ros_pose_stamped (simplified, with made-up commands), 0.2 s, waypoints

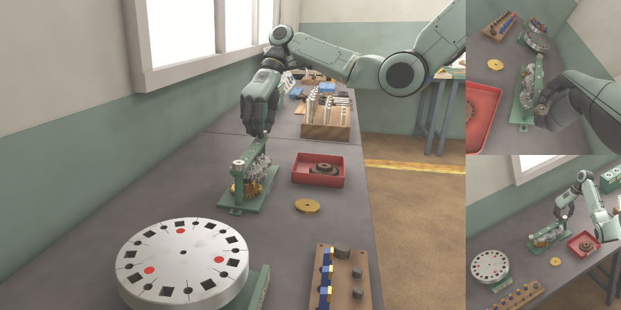R 639 -93 121, 0 0 -100, 34 94 0, 29, tips 19 31 149, 31 80 150, 8 80 150, -13 48 80. Base. Camera 417 767 395, 32 -87 -37, -94 -34 -1
pose: {position: {x: 0.6393, y: -0.0926, z: 0.1213}, orientation: {x: -0.174, y: -0.985, z: 0.000, w: 0.001}}
gripper: {position: 0.0292}
thumb: {thumb_x: 0.0192, thumb_y: 0.0314, thumb_z: 0.1487}
index: {index_x: 0.0308, index_y: 0.0797, index_z: 0.1501}
middle: {middle_x: 0.0082, middle_y: 0.0796, middle_z: 0.1500}
ring: {ring_x: -0.0133, ring_y: 0.0483, ring_z: 0.0797}
base: {forward: 0.0000, left: 0.0000, turn_left: 0.000}

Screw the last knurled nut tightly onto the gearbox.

pose: {position: {x: 0.6391, y: -0.0930, z: 0.1210}, orientation: {x: -0.175, y: -0.985, z: 0.000, w: 0.001}}
gripper: {position: 0.0209}
thumb: {thumb_x: 0.0191, thumb_y: 0.0345, thumb_z: 0.1487}
index: {index_x: 0.0308, index_y: 0.0737, index_z: 0.1501}
middle: {middle_x: 0.0082, middle_y: 0.0746, middle_z: 0.1500}
ring: {ring_x: -0.0134, ring_y: 0.0480, ring_z: 0.0795}
